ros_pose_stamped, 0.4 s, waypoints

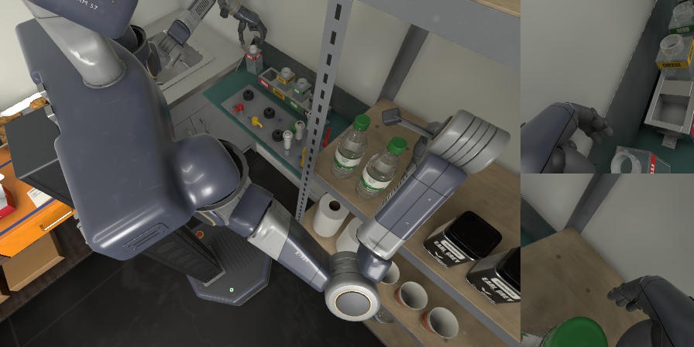R 493 -355 1230, 0 0 -100, 94 34 0, 96, tips 15 -12 123, 21 106 124, 4 106 125, -13 107 122, -28 104 102. L 577 460 1058, -1 0 -100, -84 54 1, 62, tips 15 -8 124, 24 -85 125, 6 -85 125, -10 -41 66, -21 -39 59. Base. Camera 59 -432 1744, 23 43 -87, 82 -57 -7
right_pose: {position: {x: 0.4932, y: -0.3550, z: 1.2303}, orientation: {x: -0.576, y: -0.818, z: 0.002, w: 0.001}}
right_gripper: {position: 0.0960}
right_thumb: {thumb_x: 0.0149, thumb_y: -0.0120, thumb_z: 0.1231}
right_index: {index_x: 0.0211, index_y: 0.1056, index_z: 0.1242}
right_middle: {middle_x: 0.0039, middle_y: 0.1063, middle_z: 0.1253}
right_ring: {ring_x: -0.0126, ring_y: 0.1067, ring_z: 0.1216}
right_little: {little_x: -0.0281, little_y: 0.1044, little_z: 0.1022}
left_pose: {position: {x: 0.5769, y: 0.4600, z: 1.0576}, orientation: {x: 0.481, y: -0.877, z: -0.002, w: 0.004}}
left_gripper: {position: 0.0623}
left_thumb: {thumb_x: 0.0149, thumb_y: -0.0079, thumb_z: 0.1243}
left_index: {index_x: 0.0237, index_y: -0.0851, index_z: 0.1254}
left_middle: {middle_x: 0.0059, middle_y: -0.0853, middle_z: 0.1252}
left_ring: {ring_x: -0.0096, ring_y: -0.0405, ring_z: 0.0660}
left_little: {little_x: -0.0210, little_y: -0.0395, little_z: 0.0593}
base: {forward: 0.0000, left: 0.0000, turn_left: 0.000}

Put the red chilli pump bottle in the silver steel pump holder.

right_pose: {position: {x: 0.4932, y: -0.3549, z: 1.2303}, orientation: {x: -0.577, y: -0.817, z: 0.002, w: 0.001}}
left_pose: {position: {x: 0.5770, y: 0.4584, z: 1.0453}, orientation: {x: 0.481, y: -0.877, z: 0.001, w: 0.001}}
left_gripper: {position: 0.0522}
left_thumb: {thumb_x: 0.0149, thumb_y: -0.0129, thumb_z: 0.1243}
left_index: {index_x: 0.0237, index_y: -0.0801, index_z: 0.1254}
left_middle: {middle_x: 0.0059, middle_y: -0.0803, middle_z: 0.1252}
left_ring: {ring_x: -0.0096, ring_y: -0.0406, ring_z: 0.0655}
left_little: {little_x: -0.0207, little_y: -0.0394, little_z: 0.0593}
base: {forward: 0.0001, left: 0.0000, turn_left: 0.000}
